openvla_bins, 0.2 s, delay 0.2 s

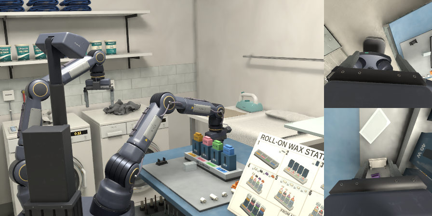R 269 230 1793, 4 98 20, -77 16 -62, 58. L -296 -18 1721, 4 98 20, 100 -3 -7, 110. Base. Camera 622, -4 -98 -20

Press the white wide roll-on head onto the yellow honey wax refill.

128 124 127 128 128 128 94 128 128 128 128 128 128 255 128 128 128
